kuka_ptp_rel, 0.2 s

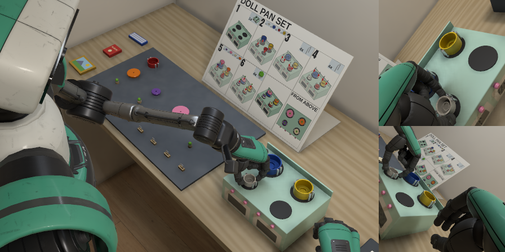R joints 23 22 -1 83 84 -74 -70, 538 -172 136, 21 46 -86, 36 79 50, 12, tips 15 33 124, 21 60 125, 4 61 125, -12 61 122, -28 63 109. L joints 29 23 -45 108 9 -80 44, 488 56 99, 1 -1 -100, -100 9 -1, 18, tips 16 -24 124, 15 -69 125, 6 -45 62, -10 -43 56, -22 -42 51. Torso joints 292. Base. Camera 99 -584 1029, 24 66 -71, 94 -34 0

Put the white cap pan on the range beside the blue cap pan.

L: GRIP(22.5)
L: SET_thumb({thumb_x 0.0, thumb_y 1.3, thumb_z 0.0})
L: SET_index({index_x 0.1, index_y -2.8, index_z -0.2})
L: SET_middle({middle_x 0.0, middle_y 1.1, middle_z 3.0})
L: SET_ring({ring_x 0.2, ring_y 1.4, ring_z 2.2})
L: SET_little({little_x -0.5, little_y 0.6, little_z 1.6})
